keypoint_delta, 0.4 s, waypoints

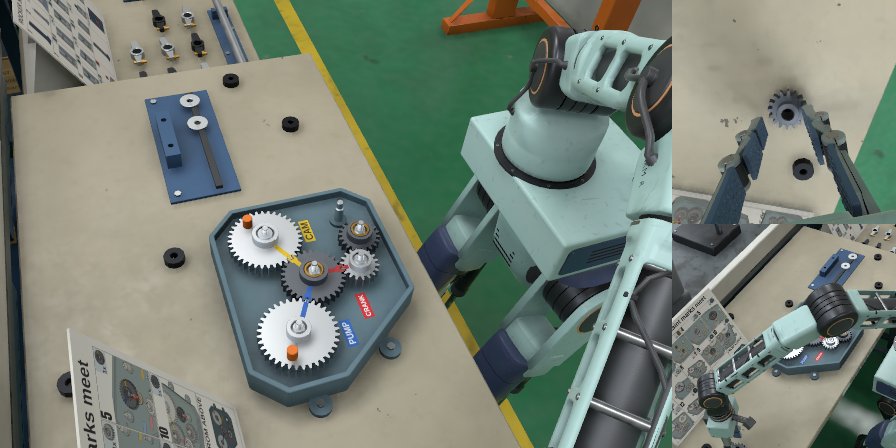R 193 763 132, 0 100 1, 72 0 -69, 44. Base. Camera 828, 5 75 65, 100 -7 0

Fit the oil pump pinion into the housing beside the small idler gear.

R502506499499501500499500500 B500500500
